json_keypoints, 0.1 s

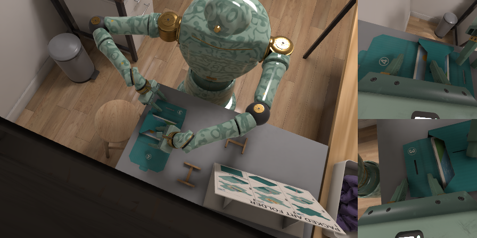R 422 -203 20, 11 61 -78, 99 -12 4, 51. L 592 -184 38, -10 -72 -68, -99 12 2, 70. Base. Camera 850 -17 1075, -33 -8 -94, -26 97 1
{"right": {"points": [408.8, -276.5, 113.8, 386.5, -198.7, 18.3, 457.1, -207.5, 21.3]}, "left": {"points": [603.7, -97.4, 119.9, 546.8, -178.7, 38.8, 636.2, -189.8, 37.3]}, "base": [0.0, 0.0, 0.000]}

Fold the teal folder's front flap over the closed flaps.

{"right": {"points": [406.1, -276.6, 118.5, 386.8, -199.2, 22.2, 456.5, -207.8, 27.0]}, "left": {"points": [603.2, -98.6, 113.7, 547.7, -179.0, 30.7, 637.1, -190.1, 30.6]}, "base": [0.0, 0.1, 0.000]}
